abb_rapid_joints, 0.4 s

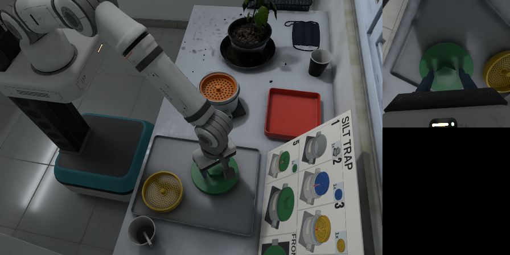R joints 24 61 70 0 50 -154, 672 -269 41, -1 1 -100, -77 -64 0, 62. Torso joints 487. Base. Camera 746 -618 819, -19 51 -84, 97 21 -9
MoveAbsJ [23.8,60.9,70.2,0.2,49.7,-153.9], vmax, fine, tool0;
g_MoveTo 62.2;
Set_torso [487.3];
Set_base [0.0,0.0,0.0];

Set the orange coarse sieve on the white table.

MoveAbsJ [23.9,59.1,71.4,0.5,49.7,-154.2], vmax, fine, tool0;
Set_base [0.2,0.0,0.0];
